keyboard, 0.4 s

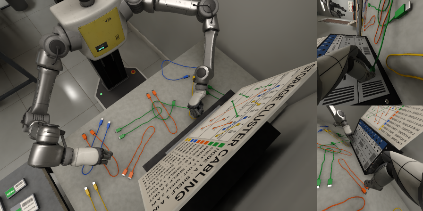R -237 748 74, 25 97 4, 97 -25 -5, 14, tips 15 29 134, 16 72 136, 7 47 80, -11 43 72. L 222 875 296, 43 69 -59, 78 4 62, 3, tips 16 -37 134, 17 -65 135, 7 -49 68, -11 -47 60. Base. Camera 941, -1 93 38, 100 1 0

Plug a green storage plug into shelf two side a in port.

L> d6 f1 s5 x3
